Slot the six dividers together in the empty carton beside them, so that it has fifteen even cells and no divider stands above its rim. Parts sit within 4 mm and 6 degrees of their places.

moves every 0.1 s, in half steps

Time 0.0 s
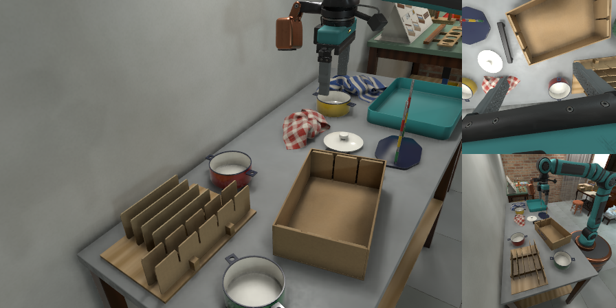C533 R550586447500600500448500414110

R501498498500500500496
R494500494499496502500
R483504489499490506490
R459514474497478514500
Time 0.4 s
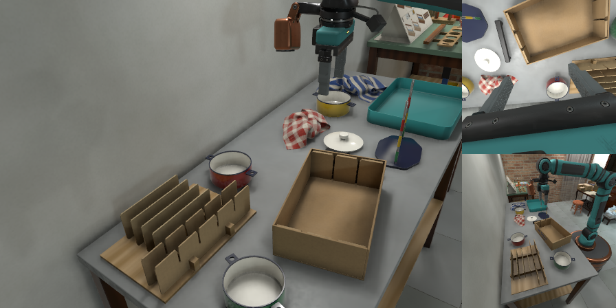C533 R549586446498600499451499413096

R433524460497464523486
R406534443495450531500
R384540432493440539487
R373544424491432543500
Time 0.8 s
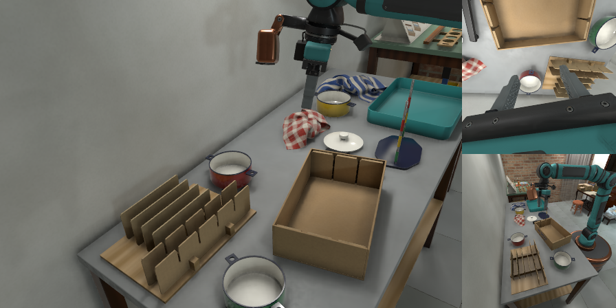C533 R532592437482598493479489403069

R368546421492430545486
R366546420491428547500
R367546418491428547486
R368544416491428547500
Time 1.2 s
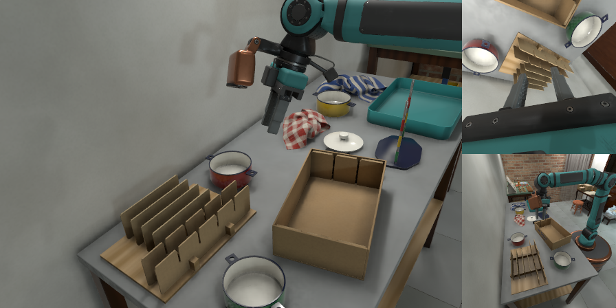C533 R510600423463590477524485404040

R370544417489428546487
R380544423489428546500
R398542432489430546493
R421538444491436543500
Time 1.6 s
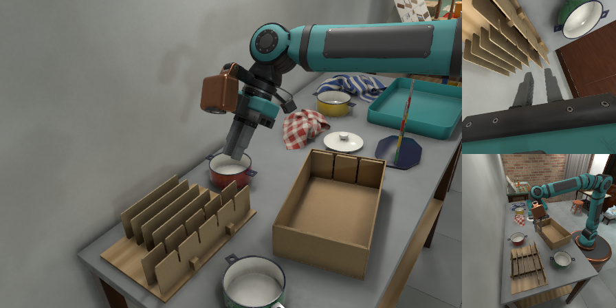C533 R492607412456579458560491420020

R442534456492446536500
R451548465494462524500
R452570468497480514500
R456592472
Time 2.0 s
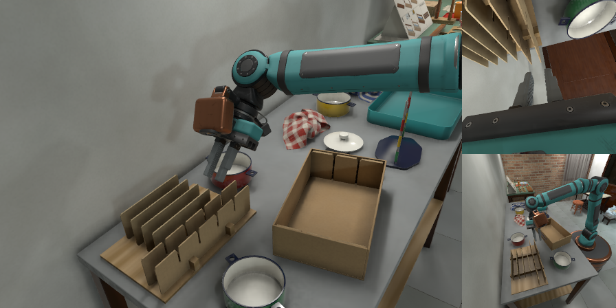C533 R482616406456570444579500438020

R468604479499498502500
R482594488
R494572494
R500542500
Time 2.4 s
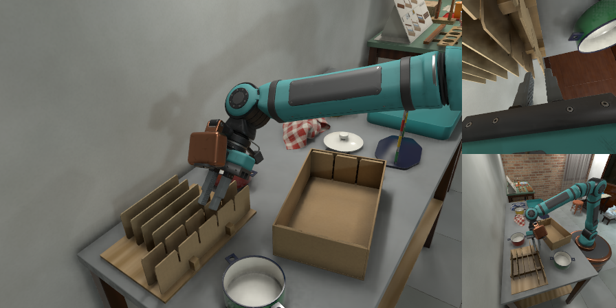C533 R477633403456570443579500439020

hold
R502504501
hold
hold
hold
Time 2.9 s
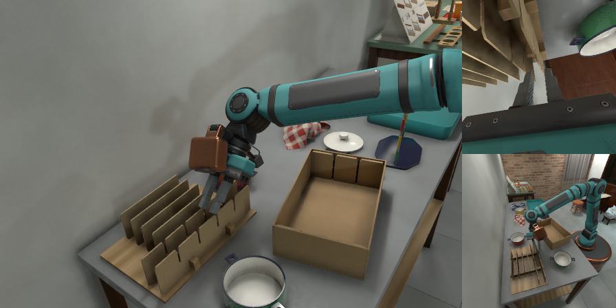C533 R477635403456570443579500439020

hold
hold
R503494499
R504494500
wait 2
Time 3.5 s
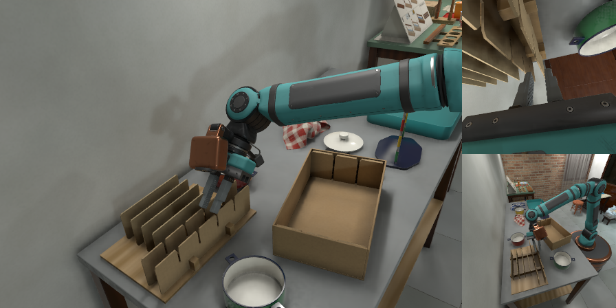C533 R478634403456570443579500439020

hold
R500506496
R498514492
R494526486
R492532485
